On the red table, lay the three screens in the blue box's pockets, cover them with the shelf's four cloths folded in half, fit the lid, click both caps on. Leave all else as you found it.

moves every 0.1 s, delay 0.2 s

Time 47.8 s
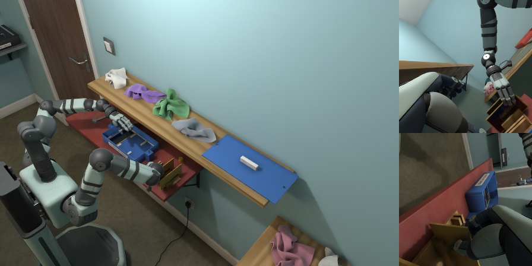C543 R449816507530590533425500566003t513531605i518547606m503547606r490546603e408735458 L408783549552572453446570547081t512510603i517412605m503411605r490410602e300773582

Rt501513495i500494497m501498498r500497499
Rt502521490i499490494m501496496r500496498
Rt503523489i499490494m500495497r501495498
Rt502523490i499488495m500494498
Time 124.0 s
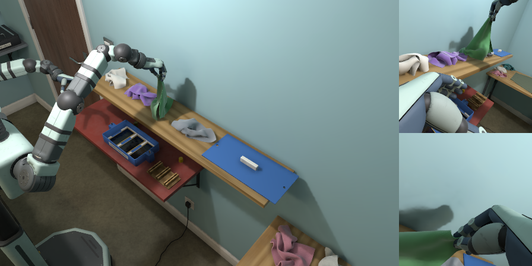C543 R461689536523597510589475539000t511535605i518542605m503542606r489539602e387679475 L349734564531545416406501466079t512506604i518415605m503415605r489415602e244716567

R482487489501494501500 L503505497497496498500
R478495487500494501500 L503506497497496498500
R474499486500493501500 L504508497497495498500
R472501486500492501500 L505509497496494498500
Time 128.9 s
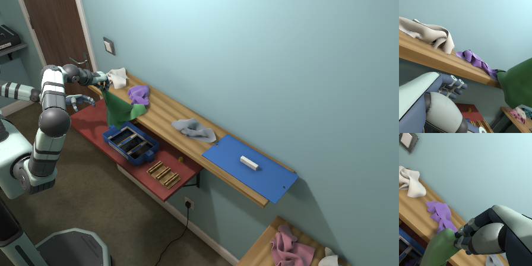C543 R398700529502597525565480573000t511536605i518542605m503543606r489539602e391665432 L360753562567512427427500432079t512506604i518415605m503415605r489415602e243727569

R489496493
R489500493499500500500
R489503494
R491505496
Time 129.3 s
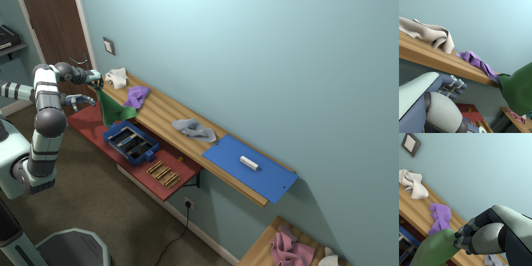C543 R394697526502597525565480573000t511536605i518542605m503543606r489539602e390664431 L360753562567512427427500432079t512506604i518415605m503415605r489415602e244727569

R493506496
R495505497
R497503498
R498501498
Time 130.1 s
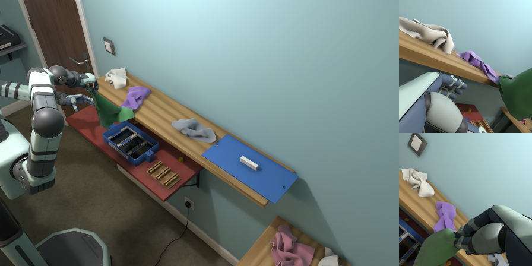C543 R389700525502597524565481574000t511536605i518542605m503543606r489539602e388663430 L360753562567512427427500432079t512506604i518415605m503415605r489415602e244727569

R500500498
hold
hold
hold
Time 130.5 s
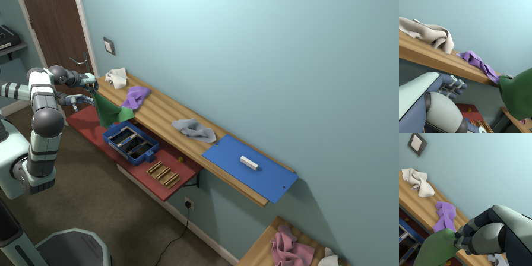C543 R389700525502597524565481574000t511536605i518542605m503543606r489539602e388663430 L360753562567512427427500432079t512506604i518415605m503415605r489415602e244727569

hold
hold
hold
hold
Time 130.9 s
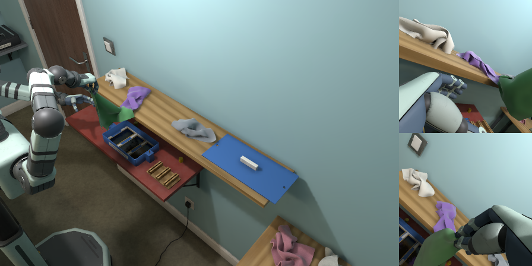C543 R389700525502597524565481574000t511536605i518542605m503543606r489539602e388663430 L360753562567512427427500432079t512506604i518415605m503415605r489415602e244727569

Lt500497500i500503500m500502500r500502500
L501498498501500500500t500494500i500507500m500505500r500506500
L502494499503501501500t500491500i500509500m500508500r500509500
L503491499506503501500t500490500i500510500m500510500r500511500
L505487499509505501500t500489500i500511500m500511500r500511500
L507484498511506502500t500488500i500511500m500511500r500511500
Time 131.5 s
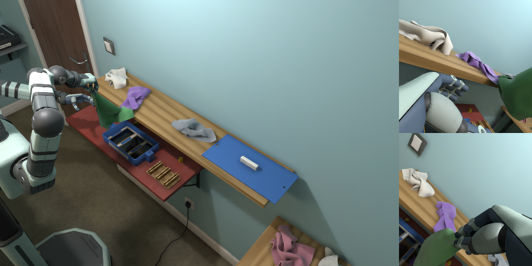C543 R389700525502597524565481574000t511536605i518542605m503543606r489539602e388663430 L361752562566515427426502433064t513499604i518424605m504421605r489422602e244726569

L508481499513507502500t500488500i500511500m500511500r500511500
L508480499514507502500t500488500i500511500m500511500r500511500
L508479498515507503500t500490500i500510500m500512500r500511500
L508479498515508503500t500492500i500504500m500505500r500505500
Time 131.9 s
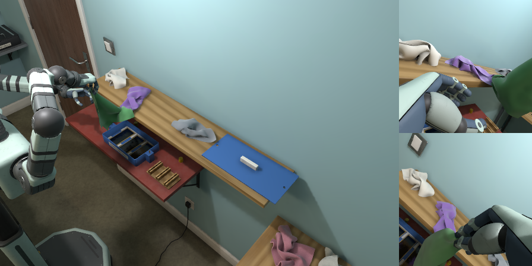C543 R389700525502597524565481574000t511536605i518542605m503543606r489539602e388663430 L364745562559530425419511442037t512486604i518437605m504435605r489436602e246722570

L508480498514508502500t500497500i500504500m500505500r500504500
L509480498514507502500i499500500m500501500
L510481498515507502500t501497499i500503499m500502499
L512484497515508503500t501500500i500501500m500501500
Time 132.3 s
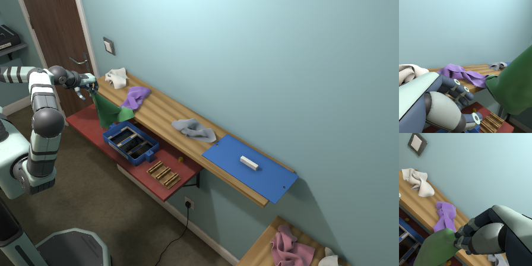C543 R389700525502597524565481573000t511536605i518542605m503543606r489539602e388663430 L367738562548548427413519455021t512477604i518444605m504444605r489444602e252714571

L514488497514508503500t500498500
L517490496515508502500t500493499i500503500m500502500
L519494496515507502500t499500500i500500501m500501500
L520496496514507502500i500499500
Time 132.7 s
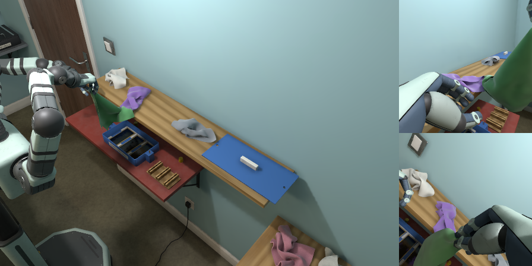C543 R389700525502597524565481573000t511536605i518542605m503543606r489539602e388663430 L372732562538565434408524470018t513476604i518446605m504445605r489445602e260704570

L520496496514508502500t500503501
L520497496515507502500
L521497496515507502500
L521497495515507502500
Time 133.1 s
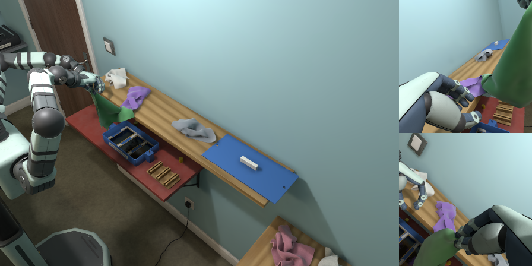C543 R389700525502597524565481573000t511536605i518542605m503543606r489539602e388663430 L381731562528579446404525487017t512476604i518446605m504446605r489445602e272696569

L520497495514508502500
L520497496514508502500
L520497496515507502500
L520498496515507502500
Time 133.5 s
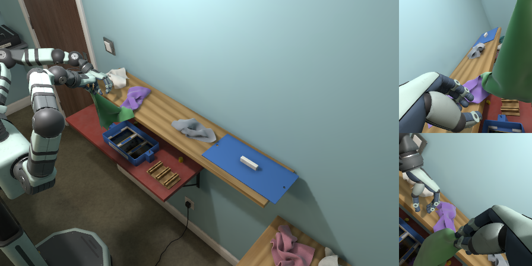C543 R389700525502597524565481573000t511536605i518542605m503543606r489539602e388663430 L390730561520590462403523503018t513476605i518445605m504446605r489445602e284689565

L520498495515507502500
L520498495514507502500
L519499495512507502500
L518501496511506502500
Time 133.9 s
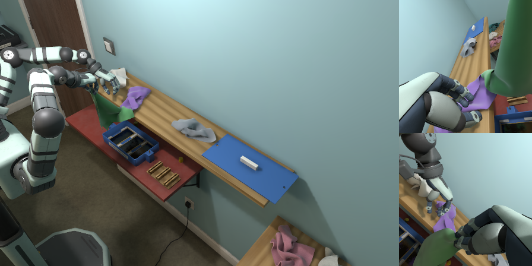C543 R389700525502597524565481573000t511536605i518542605m503543606r489539602e388663430 L399729561514597481403517519018t513476605i518445605m504446605r489445602e297683558

L516505496509504501500
L515507495506502500500
L513510495503501500500
L513512495
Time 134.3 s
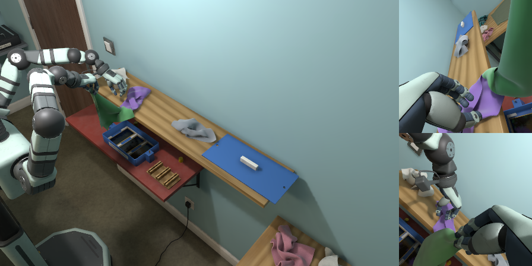C543 R389700524502597524565481573000t511536605i518542605m503543606r489539602e388663430 L407731560510599495405511529018t513476605i518445605m504446605r489445602e308681552

L512513495
L512513494
L512512495
L510511495
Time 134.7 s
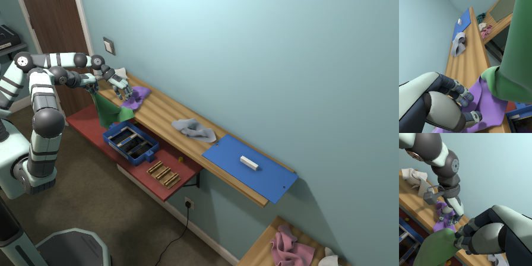C543 R389700525502597524565481573000t511536605i518542605m503543606r489539602e388663430 L413736558510599497405510529018t513476605i518445605m504446605r489445602e314684550

L507508496
L505506497
L502503498
L500501499
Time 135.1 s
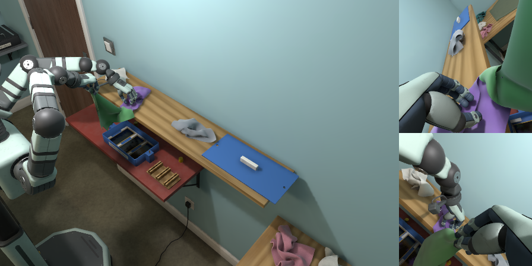C543 R389700524502597524565481573000t511536605i518542605m503543606r489539602e388663430 L417741556510599497405510529018t513476605i518445605m504446605r489445602e319687550

hold
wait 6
L498500500
L498502500
L498503499
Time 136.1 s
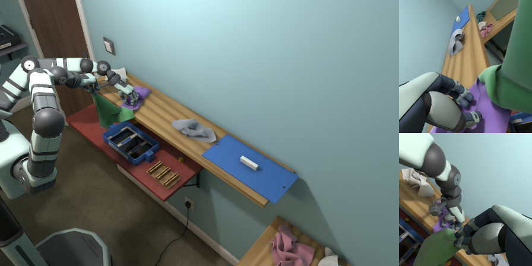C543 R389700524502597524565481573000t511536605i518542605m503543606r489539602e388663430 L418742556510599497405510529018t513476605i518445605m504446605r489445602e320688549

L498504499
L499504499
L499504499
L498503499500501500500
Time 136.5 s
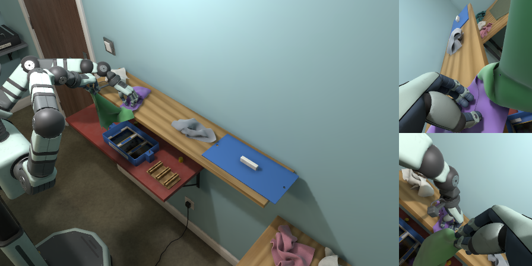C543 R389700524502597524565481573000t511536605i518542605m503543606r489539602e388663430 L418743556510599497405510529018t513476605i518445605m504446605r489445602e320688550

L498503500
L498504500
L499504499
L499499499
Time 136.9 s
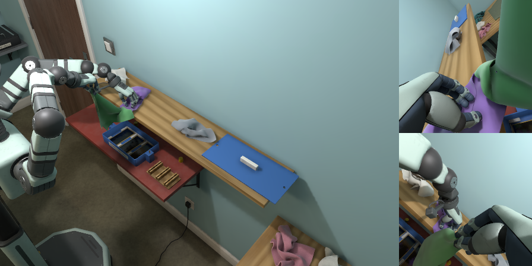C543 R389700524502597524565481573000t511536605i518542605m503543606r489539602e388663430 L418745556510599497405510530018t513476605i518445605m504446605r489445602e320689550

hold
hold
hold
hold
